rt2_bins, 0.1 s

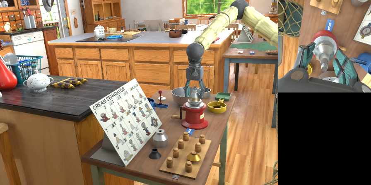R 588 -51 179, 1 0 -100, 100 4 1, 66. Base. Camera 206 1205 668, 47 -82 -34, -88 -48 -7

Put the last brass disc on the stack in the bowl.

0 128 128 129 128 128 128 104 128 128 128
